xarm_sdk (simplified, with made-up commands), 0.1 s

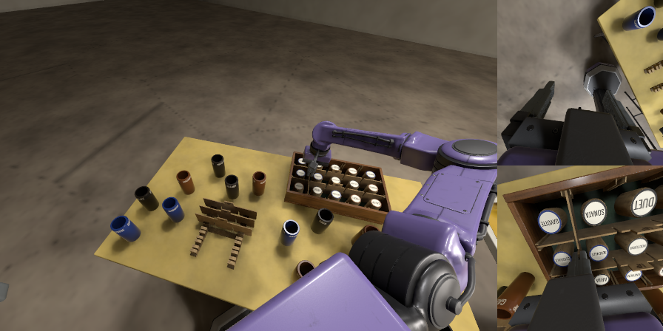R 433 -508 86, 0 0 -100, -70 -71 0, 2. L 378 377 302, 0 0 -100, 0 -100 0, 94. Base. Head -29 49. Camera 118 -38 702, 58 -32 -75, -48 -87 0
right.set_servo_cartesian([432.9, -508.4, 86.1, 179.7, 0.1, -44.7])
right.set_gripper_position(17)
left.set_servo_cartesian([378.5, 376.8, 302.3, 180.0, 0.2, 0.0])
left.set_gripper_position(850)
base.move(0.0, 0.0, 0.0)
head.move(-29.0, 48.7)

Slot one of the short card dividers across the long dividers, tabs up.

right.set_servo_cartesian([432.5, -509.3, 85.0, 179.7, 0.1, -44.7])
right.set_gripper_position(216)
left.set_servo_cartesian([378.8, 376.7, 302.2, 180.0, 0.2, 0.0])
base.move(0.3, 0.0, 0.0)
head.move(-28.9, 48.7)
